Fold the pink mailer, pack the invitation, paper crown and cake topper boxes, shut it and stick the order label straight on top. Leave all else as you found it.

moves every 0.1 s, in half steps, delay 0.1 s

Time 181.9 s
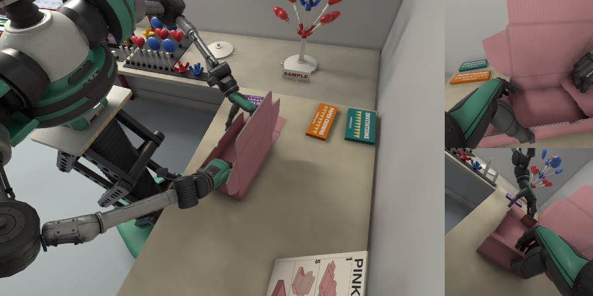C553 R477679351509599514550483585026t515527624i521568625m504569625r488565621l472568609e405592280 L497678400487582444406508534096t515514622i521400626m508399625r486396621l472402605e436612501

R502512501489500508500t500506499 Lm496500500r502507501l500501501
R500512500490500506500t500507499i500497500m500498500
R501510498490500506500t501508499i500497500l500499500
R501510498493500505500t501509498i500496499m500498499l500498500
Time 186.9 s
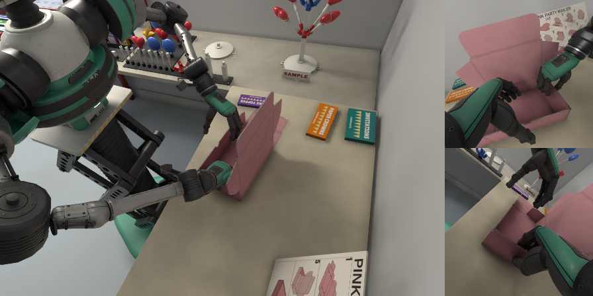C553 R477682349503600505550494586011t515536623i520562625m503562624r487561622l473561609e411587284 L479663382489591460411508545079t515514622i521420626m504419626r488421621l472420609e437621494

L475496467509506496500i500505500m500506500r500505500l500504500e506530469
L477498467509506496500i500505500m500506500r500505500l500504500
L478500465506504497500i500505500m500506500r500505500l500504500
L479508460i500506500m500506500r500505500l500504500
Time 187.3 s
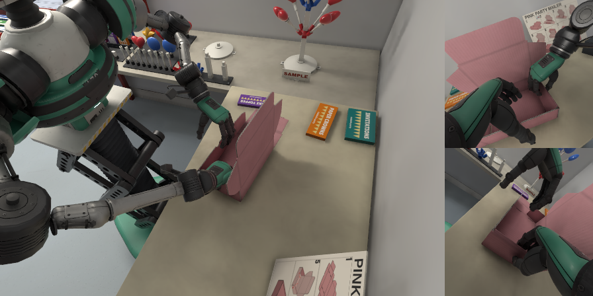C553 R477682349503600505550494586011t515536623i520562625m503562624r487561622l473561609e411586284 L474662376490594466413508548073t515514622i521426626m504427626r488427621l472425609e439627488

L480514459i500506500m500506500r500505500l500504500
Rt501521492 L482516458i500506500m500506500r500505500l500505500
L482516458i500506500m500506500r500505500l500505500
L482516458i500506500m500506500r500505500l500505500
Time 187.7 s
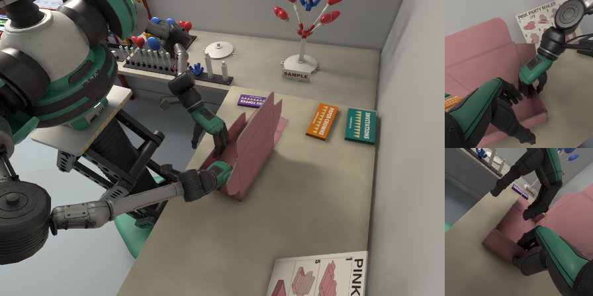C553 R477682349503600505550494586011t515536623i520562625m503562624r487561622l473561609e411586284 L470665367490594466413508549065t515514622i520433626m504434626r488434621l472430609e438634479

L482516458i501506500m500506500r500505500l500505500
L482516458i501506500m500506500r500505500l500506500
L487512465i500506500m500506500r500505500l500506500
L492508482i500506500m500506500r500505500l501506500
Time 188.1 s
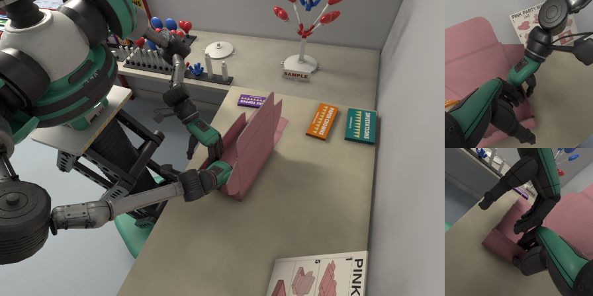C553 R477682349503600505550494586011t515536623i520562625m503562624r487561622l473561609e410587284 L466668360490594466413508548057t515514622i521441626m504442626r488440622l472437609e437639472

Li500506500m500506500r500505500l501506500
Li500506500m500505500r500505500l500506500
Lt500494502i500504499m500502499r500506500l500506500
Lt500481505i499509496m501504498
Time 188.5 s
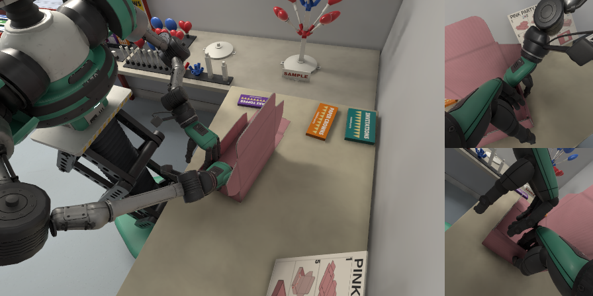C553 R477682349503600505550494586011t515536623i520562625m503562624r487561621l473561609e410587284 L466669359490594466413509549050t515513623i521448626m504449625r488446622l472445610e436639471

Lt500489502i500502500m500501500
hold
L504500500
Lt499500499
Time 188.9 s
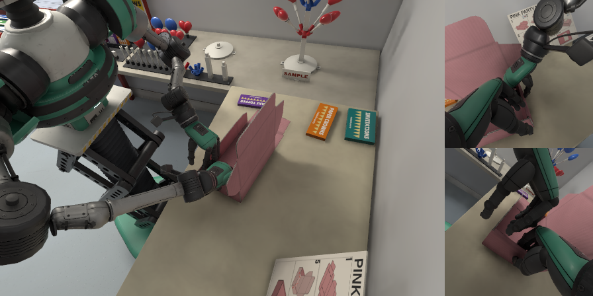C553 R477682349503600504550494586011t515536623i520562625m503562624r487561621l473561609e411586284 L466669359490594466413508549037t515501625i521449626m504450625r488449622l472447610e437639471

Lt500498500
Lt500497500
Lt500496500
hold
Rt500520492 Lt500495500
Lt500491500
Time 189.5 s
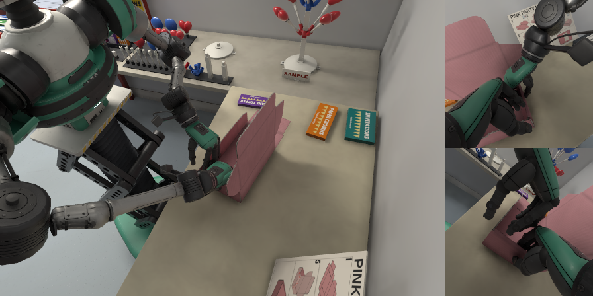C553 R477682349503600504550494586011t515536623i520562625m503562624r487561621l473561609e411586284 L466669359490594466413508549031t515496625i521450626m504450625r488449622l472447610e437639471

Lt500486500
Lt500483500
Lt500484500
Lt500487500
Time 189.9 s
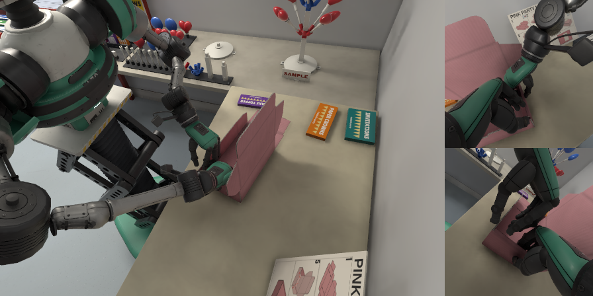C553 R477682349503600504550494586011t515536623i520562625m503562624r487561621l473561609e411586284 L466669359490594466413508549014t515478625i521450626m504450625r488449622l472447610e437639471

Lt500489500
Lt500490500
Lt500491500
hold
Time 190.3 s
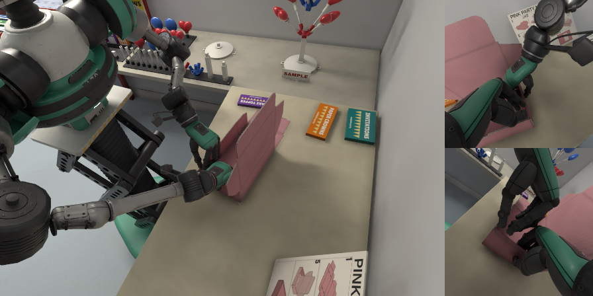C553 R477682349503600504550494586011t515536623i520562625m503562624r487561621l473561609e411586284 L466669359490594466413508549001t515466625i521450626m504450625r488449622l472447610e437639471

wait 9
Rt499519493r501493497 L500500500
hold
hold
hold
Rt499517494i500488496m501492496r500496499 L508512498500502500500
Rt499512496i501491497m501493497r500497499 L514524496500504500500
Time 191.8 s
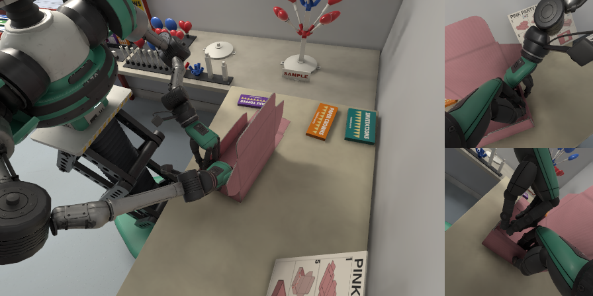C553 R477682349503600504550495586011t515536623i520562625m503562624r487560621l473561609e411586284 L466669359490594466413508549000t516463625i521449626m504450625r488449622l472447610e437639471

Rt499509498i501493498m501494498 L513526498
Rt499507498i501494498m501496498 L508522498
Rt500506499i500496499m500497499 L505522498m500497501
Rt500505499i500497499m500498499 L504528500e503498502
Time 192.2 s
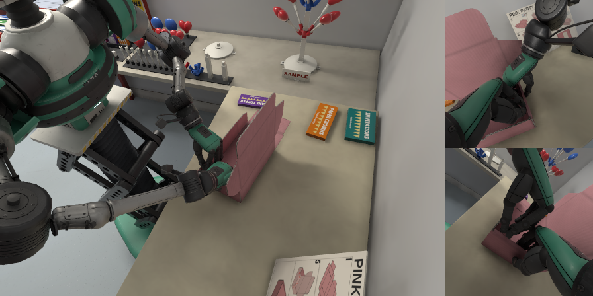C553 R477682349503600505551494586012t515535623i522562625m504561624r487560621l473561609e410587284 L468672359490593465414510550000t515463625i521451625m504454624r488449622l472447610e436639472

Rt500504499m500499500r501498499 L503534502
Ri500498499 L503540502
Ri500497500m500498500l500499500 L503544502
Rr500499500 L501548503
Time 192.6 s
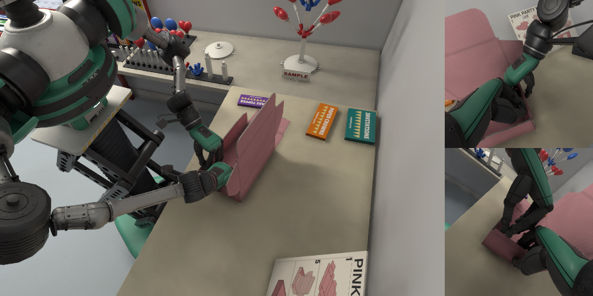C553 R477682349503600505551494586011t515535623i521562625m504562624r488560621l473561609e410588284 L468672359491592463414512550000t515464625i521453625m504454624r488449622l472447610e437639473

Rt501503500 L501548503t500498499i500498501
Rt500503499i500498499r500501501l500498500
Rt502505499m500500501
hold
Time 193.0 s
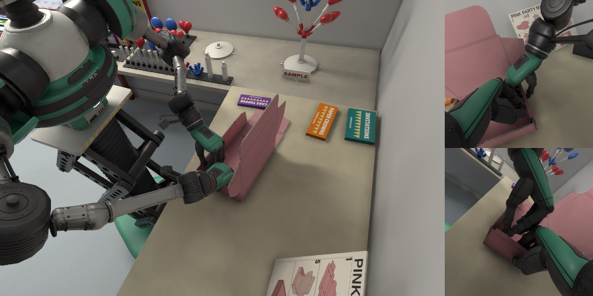C553 R476683348503600505551494586009t514536623i521559625m504560624r488560621l473559609e410588283 L469673359491592463414511550000t515465625i521455624m504452625r488449622l473447610e437638473

Rt501505499
Li500498501
Ri500498500
hold
Rl500499500
Rm500499500
Li500498501
Rt501512496i499494498m500497499r500499500
Rt503522491i499489496m500495498r500497499
Rt504528487i499486494m500493497
Rr500497499
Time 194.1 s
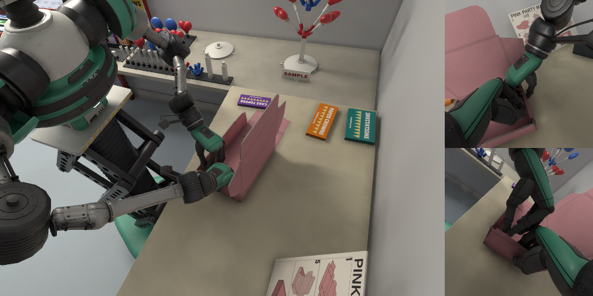C553 R476683348503600505551495586005t514538623i521558625m504558624r488559621l473558609e410587284 L469673359491592463414511550000t515465625i521455624m504451625r488449622l473447610e437638473

R503500502i500486494l500498500 L495536502i500499500
Rt503527488 L493530501
L493522501
L493514501
L494508499
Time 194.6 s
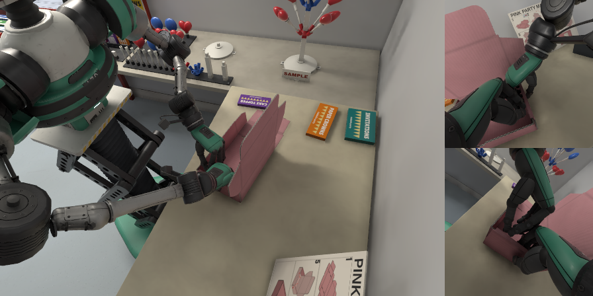C553 R476683348503600505551495586004t515538623i522557624m504557624r488558621l473557609e410587283 L469673359490593464414510550000t515464625i521454624m504450625r488449622l473447610e437639472

L494500499
L494492499i500501500
L495486497502502501500
L497486498
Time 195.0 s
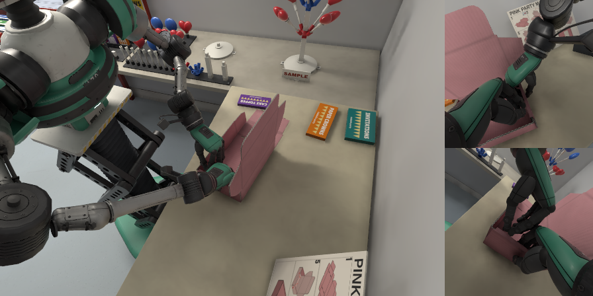C553 R477683348503600504550495586003t515539623i522557624m504557624r488558621l473557610e410587284 L468672359490594466414508550000t515464625i521452625m504450625r488449622l473447610e438639472

hold
L499496497
hold
hold
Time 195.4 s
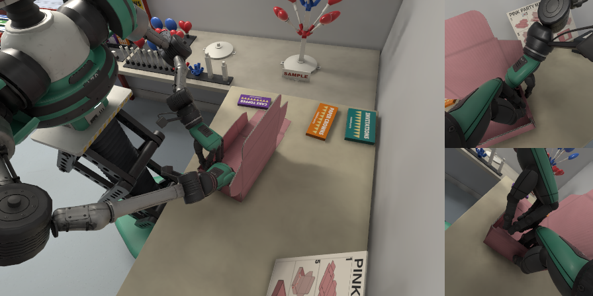C553 R477683348503600505551494586003t515539623i522557624m504558624r488558621l473557610e410587283 L468671359489594467414508550000t515464625i521453625m504451625r488449622l473447610e438638472

Rt501522490i498489496m501496498l501498499 L499510497
Rt500517493i498492497m501497499 L500522496500502500500
Rt500513495i499494498m501498499r500499500 L500526496
Rt499510497i500495499m500499500 L499526497
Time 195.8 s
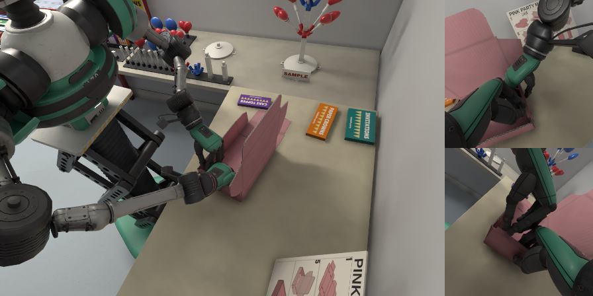C553 R477683348503600505551494586004t515539623i521558625m504558624r488558621l473557609e410588283 L469672359490593466414509550000t514464625i521454624m504452624r488449622l473447610e437639472

Rt499508498i500496499l500499500 L498530499
Rt499507498m500499500r500499500 L498536499
Rt499506498i500497499 L497540498
Rt499505498m500499500l501498499 L496544500
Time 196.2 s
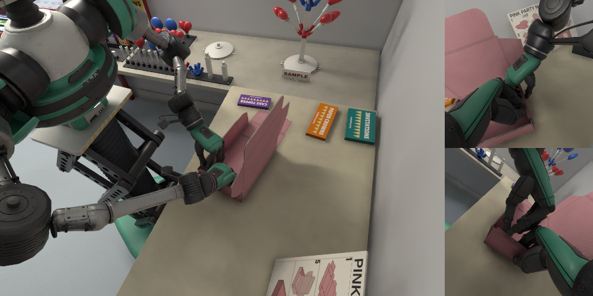C553 R477683348503600505551494586005t514538624i521558625m504559625r487558621l472558609e410588283 L469673359491593464414511550000t514465625i521456624m504453624r488449622l473447610e437639472

Ri500497499
Rt499504498
Rt500504499i500498499m500499499l501499500
hold
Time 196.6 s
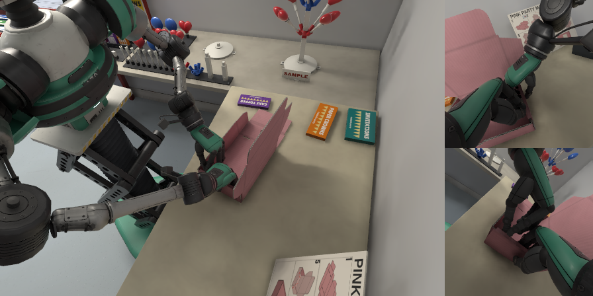C553 R477683348503600505551494586006t513538623i521559625m504559625r487558622l473557609e410588283 L469673358491592463414511550000t514465625i521456623m504453624r488449622l473447610e436639472

hold
L496540500
Rl499500500 Li500499500
Rt500506498i500498500
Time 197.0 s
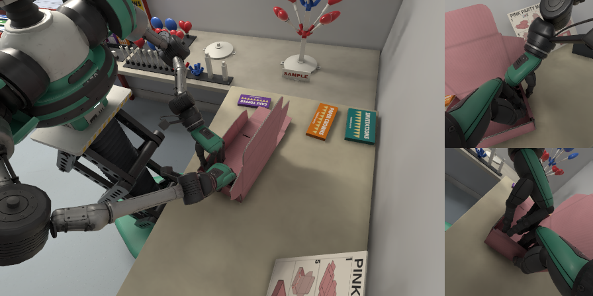C553 R476683348503600505551494586006t513536624i521558625m504558624r488558621l473557609e410588283 L469674358490593463414511550000t514465625i521456624m504452624r488449622l473447610e436639472

hold
Rt501511496i500495498m500498499l500499500
Rt502518493i500492497m500496499r500498499
Rt502520493i500492497 L495530502
Ri499492497l500499500 L495524502
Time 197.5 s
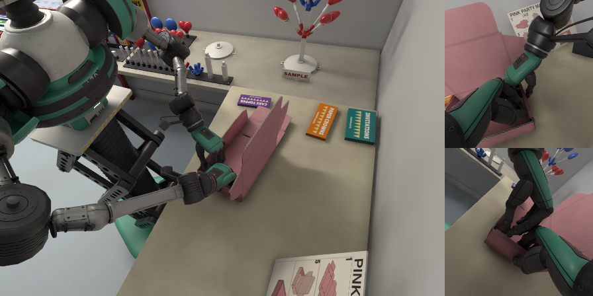C553 R476683348503600505551494586005t514537623i521557625m504557624r487557621l472556609e410588283 L469674358490593464414511550000t514465625i521455623m504452624r488449622l473447610e436639472

L495516502
Rt502519492 L493508501
Ri500491497m500496498 L494502499
L494494499
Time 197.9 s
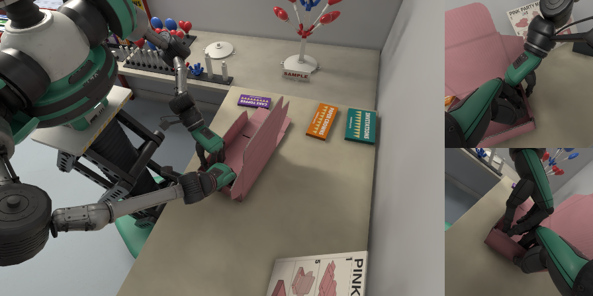C553 R476683348503600505551495586004t513538624i520557625m504557625r487557621l472556610e410587283 L469674359490593466414509550000t514464625i521454624m504450625r488449622l473447610e437639472

L497488498
L497480498
L498482499
hold
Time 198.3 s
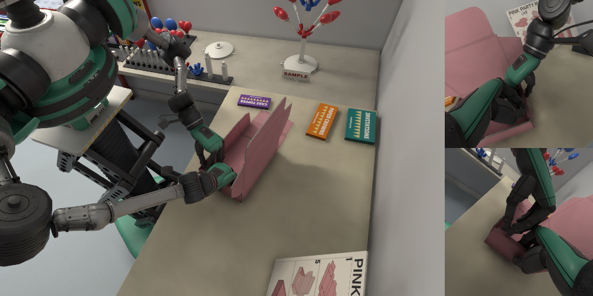C553 R477683348503600505551494586004t514538623i521558625m504557624r487557621l472556610e410587283 L468671359489594466414508551000t514464625i521453624m504451625r488449622l473447610e438639472

hold
hold
L516474516
L530450533e526466531
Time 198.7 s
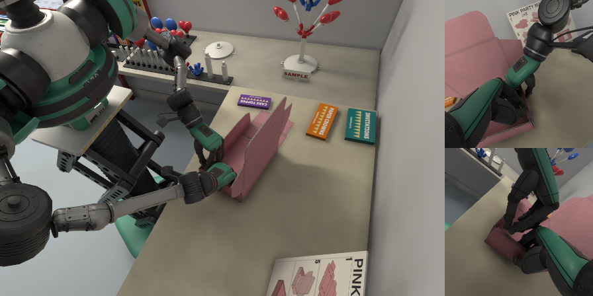C553 R477683348503600505551494586004t514538623i521558625m504557624r487557621l472556610e410588284 L468671359489594467414508551000t514464625i521453624m504451625r488449622l473447610e438638472

R497500496 L538444547498504499500
R495498493500498500500 L536458550497508501500
R487500486500494500500 L531472552496510500500
R482498479500492500500 L524482550494512499500
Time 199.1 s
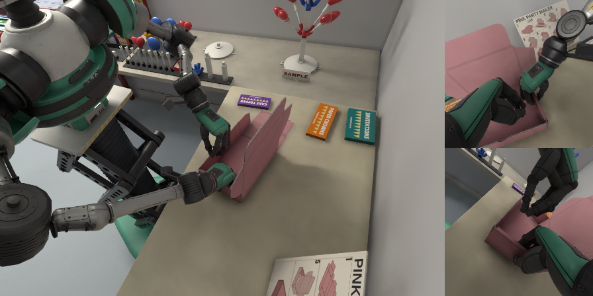C553 R476683348503600505550494587004t514538623i521558625m504558624r487557621l472556610e409588283 L476661368488593465416509553000t514464625i521453624m504450625r488449622l473447610e442628483

R477500471500492500500 L515490547493512501500
R475498470500492500500 L507494545491512500500
R470500467500490500500 L498496545489510499500
R469500464498488499500t501517493i499489495r500499500 L489500544490510497500
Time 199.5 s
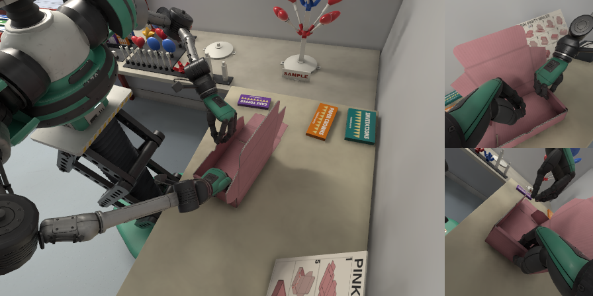C553 R472682342503600505544494589004t514538623i521558625m504558624r487557621l472556610e403589278 L479659378486591461421513560000t514464625i521453624m504450625r488449622l473447610e440618494

R470500463500488500500 L478504543487510495500
R470500463499488502500 L471508543483510493500
R471500465499490502500 L468512544480510491500
R474500469500490500500 L467512546481510489500
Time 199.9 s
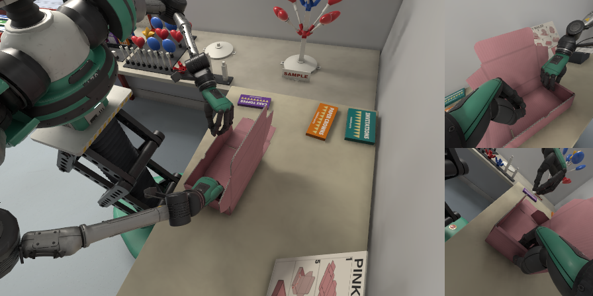C553 R465683335502600505537495593004t514539623i520558625m504557624r487557621l472556609e396590275 L474659386487587453426522563000t514464625i521453624m504450625r488449622l473447610e435605504

R478500474500492500500 L470512545483512490500
R482500479500492500500 L475512544484512491500
R487500486 L482512545486514492500
R492502491500496500500 L485514547486514492500
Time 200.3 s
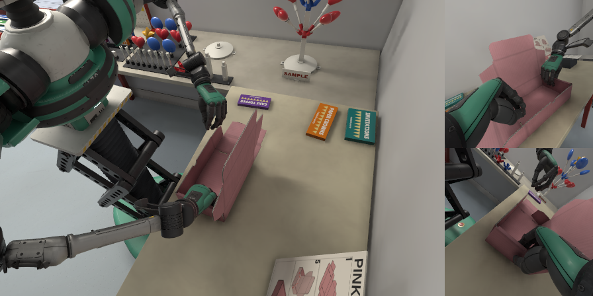C553 R461682330502600505532494595004t514539623i520558625m504558624r487557621l472556609e392591273 L469661395489582444433535565000t514464625i521453624m504450625r488449622l473447609e431595510

R492500493 L491512548486514492500
R496500495 L495508534491510495500
hold
L499500502
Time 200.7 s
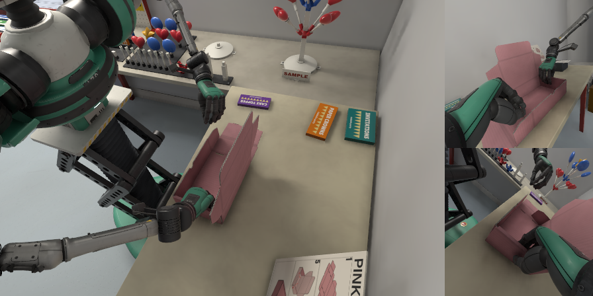C553 R460683329502600505530495595004t514539623i520558625m504558624r487557621l472556609e391591273 L467663403488578439440543568000t514464625i521453624m504450625r488449622l473447609e429590511

hold
hold
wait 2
R497498501
hold
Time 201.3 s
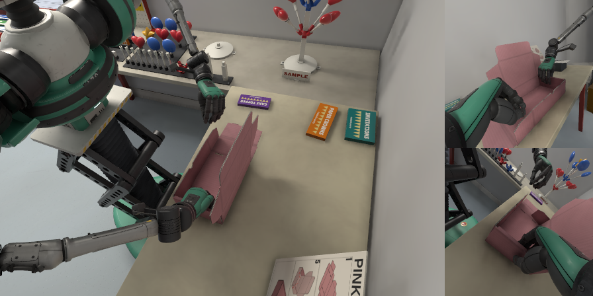C553 R460683329502600505530495595004t514539623i520558625m504558624r487557621l472556609e391591273 L467663403487579439440543568000t514464625i521453624m504450625r488449622l473447609e429590511

R498498499
R500498500t500517494i500489496
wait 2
Lt501499500i500499500
Lt500508502i501486504m501505495r500503498l500501499
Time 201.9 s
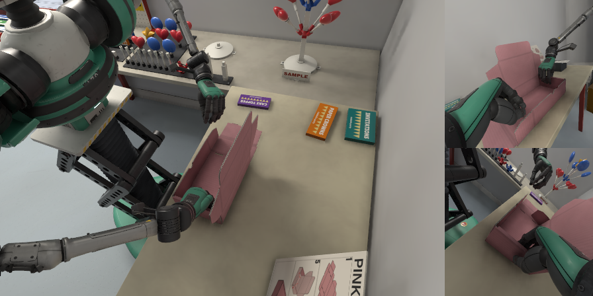C553 R460682329502600505530495595004t514539623i521559625m504558624r487557621l472556609e391591273 L467663403487579439440543568000t514464625i521453624m504450625r488449622l473447610e429590511

Lt500524503i500467505m502512477r502513485l505508494
Lt501539500i498453501m502510460r503517463l509517477
Lt501534498i495461498m501500458r502509454l507515461
Lt500527495i495473495r500498466l502504460
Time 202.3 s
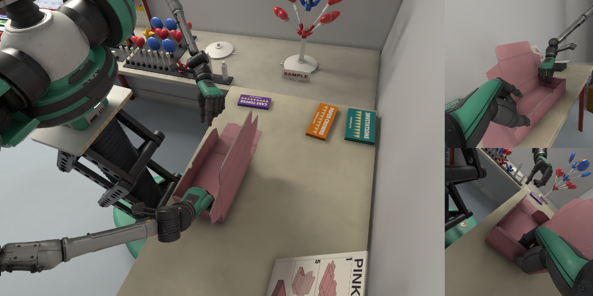C553 R460682329502600505530495595004t514539623i521559625m504558624r487557621l472556609e391591273 L467663403488579439440543568049t515498626i520408628m506461585r491467585l480464586e429590511

Li495486496m500496490r500495484l499498477
Lt500507498m500499497l499497492
Lr500500498l500500498
Ll500500498
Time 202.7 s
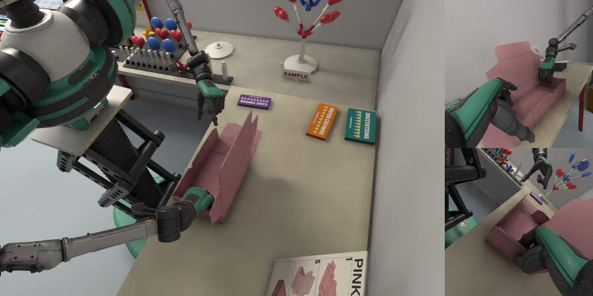C553 R460682329502600505530495595004t514539623i521559625m504558624r487557621l472556609e391591273 L467663403487579439440543568072t515512623i515394624m506457574r490462569l479462562e429590511

Rt500510497i500494498m500497499 Lt500490501i500505501r500498497l500499497
Rt500501500i500499500m500499500r500499500 L499502502t500485501i500510502
Rt500499500i500501500m500501500r500501500l500501500 L502506501t500485498i500511501
Rt500499500i500502500m500502500r500502500l500502500 L503506502t500488493i500513497
Rt500499500i500502500m500503500r500503500l500503500 L503506502500502500500t500490489i500512491
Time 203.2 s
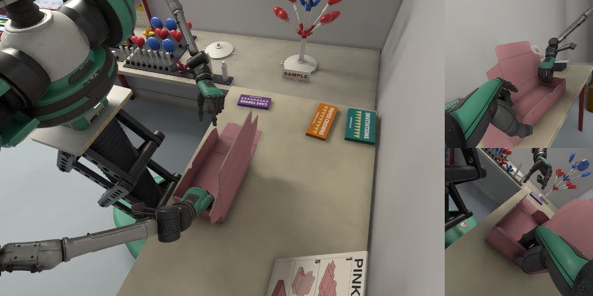C553 R460682329502600505530495595007t514537624i521560625m504559625r487557621l472556609e391591273 L467664403487579439440543568050t515496623i515406625m506457574r490460566l479461560e430591511

Rt500498500i500503500m500503500r500504500l500504500 L502508501t500497495i500510489
R500486500t500490500i500508500m500508500r500509500l500509500 L503506502t500497493i500504492
R500462500t501485500i500513500m500513500r500513500l500513500 L502506501t500498495i500503495
R501440503t501481500i500517500m500515500r500517500l500518500 L502506501t500493495i500503502m500500499r500500499l500500499
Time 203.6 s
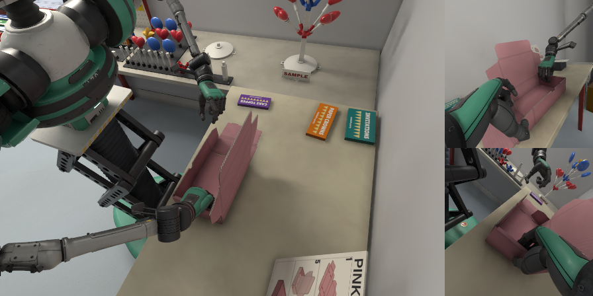C553 R460681329502600505530495595019t514531624i521566625m504565625r487564621l472563610e390589272 L468665403487579439441543568037t515489614i515418614m506457574r490460566l479461560e430591511

R501436507t501481500i500518500m500517500r501513501l498520500 L503506499500502500500t500499497i500501498m500499500r499500500l500501500
R504446518t500481500i500518500m500518500r500518500l500520499 L503506502t500497500i500503499m500500499
R506462533497504501500i500511500r500514500l501514498 L503506502t500494500i501507497m500500497r500500498l500500498
R512476548496508500500 L503506502t500490499i501510498r500500497l501500497
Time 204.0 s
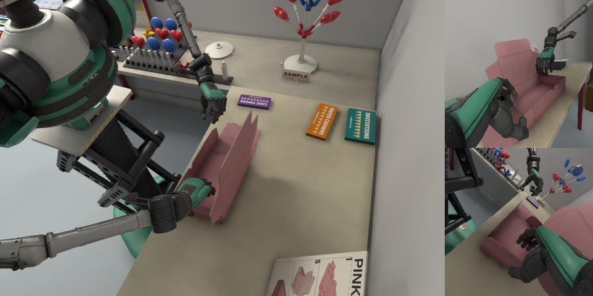C553 R460669331502600505531495595064t515508624i521588626m504586625r488585622l471589609e389583271 L468667403486579440441543569031t515485610i515421613m506456574r490460566l479461560e431593510

R514488561494510499500 L504506500t500502500i500497500m500500501r500500501l501500500
R516496566494510499500 L503506502500502500500t500507500i499493499m500500503r500500502l500500502
R515498568494510499500 L502506501t500508500l500500502
R512510557497508498500 L503506502
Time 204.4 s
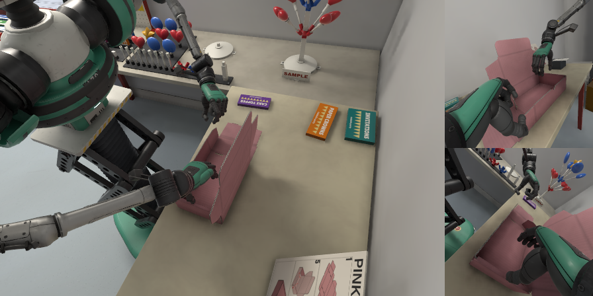C553 R463667343503600500537499593072t514503624i521591625m504590625r487591622l473591609e399578275 L469668403486579440442543569031t515485610i515421611m506457574r490460566l479461559e431594510

R508530539t501500500 L503506499
R504552518500502500500 L503506499
R502564505500502500500 L502506501500502500500
R500566500 L503506502
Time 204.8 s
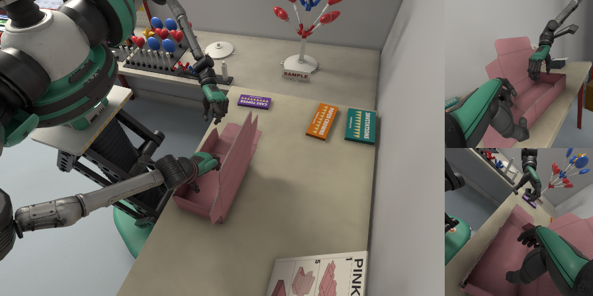C553 R465674350503600499540500592072t515503624i521591625m504590625r487591622l473591609e405581279 L470669403486578440442543569034t515487610i515419611m506456574r490460566l479461560e431595510

R500566500 L503506502
R501560498 L502506501
R500550500
R500536500
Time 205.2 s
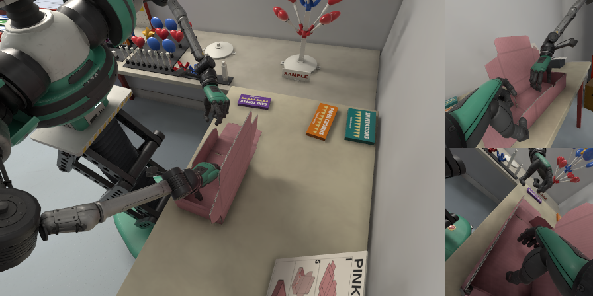C553 R465687350503600499540500592072t515503624i521591625m504590625r487591622l473591609e408589282 L470671404485578440443543570034t515487610i515419611m506456574r490460566l479461560e431596509

R498528499
R499524497
R497524496
Rt499502500
